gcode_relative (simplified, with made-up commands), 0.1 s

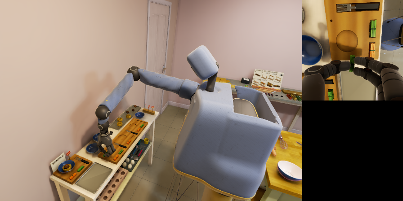R 674 95 68, 1 0 -100, -99 13 -1, 7, tips 0 -17 159, 15 13 161, -15 13 161. Base. Camera 75 838 994, 30 -84 -46, -93 -36 5

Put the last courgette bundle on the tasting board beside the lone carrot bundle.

G91 G1 X-7.0 Y-26.6 Z0.3 A-0.1 B-0.2 C0.4 S0.0
